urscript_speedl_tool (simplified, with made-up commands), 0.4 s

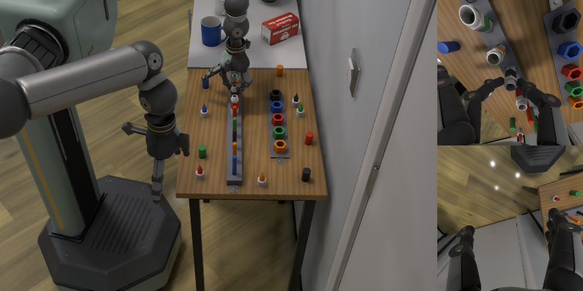R -126 895 765, 0 100 0, 25 0 97, 126, tips 0 -75 145, 23 74 147, 0 74 147, -23 74 147. L 44 1065 1270, 0 100 1, 85 1 -53, 20, tips 0 20 145, 23 -103 129, 0 -17 147, -23 -103 129. Base. Camera 1156, -1 73 69, 100 1 0

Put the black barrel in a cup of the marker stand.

right: speedl(in_tool([0.001, 0.000, -0.001, 0.00, 0.00, 0.00]), a=5)
right: rq_move(0)
right: set_thumb([0.000, 0.000, 0.000])
right: set_index([0.000, 0.000, 0.000])
right: set_middle([0.000, 0.000, 0.000])
right: set_ring([0.000, 0.000, 0.000])
left: speedl(in_tool([0.000, -0.001, 0.006, 0.00, 0.00, 0.00]), a=5)
left: rq_move(251)
left: set_thumb([0.000, -0.031, -0.015])
left: set_index([0.000, 0.014, 0.012])
left: set_middle([0.000, 0.051, -0.023])
left: set_ring([0.000, 0.013, 0.011])
set_base([0.000, 0.000, 0.000])
